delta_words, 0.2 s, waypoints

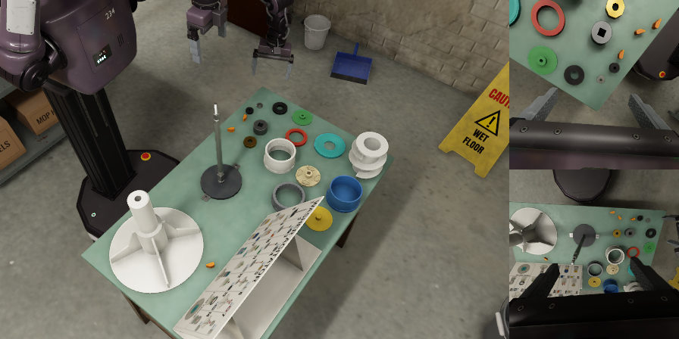R -99 701 889, 0 100 0, 48 0 88, 110. L 82 1041 1165, -8 99 -12, -99 -7 11, 110. Base. Camera 1915, 2 82 58, 100 -2 0

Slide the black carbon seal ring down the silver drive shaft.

R right 0 L right 12 up 2 tipaway 4 cw 5 tipright 3 B500500500
